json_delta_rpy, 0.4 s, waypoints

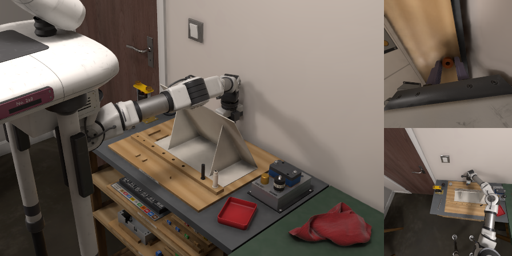R 911 11 25, 0 0 -100, 99 -10 0, 31. Base. Camera -409 -1055 1018, 63 60 -50, 69 -72 0

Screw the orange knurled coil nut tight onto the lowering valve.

{"arm": {"position": {"x": -0.7, "y": -0.7, "z": 6.9}, "rotation": {"roll": 0.0, "pitch": 0.0, "yaw": 0.5}, "grip": 0.00}}
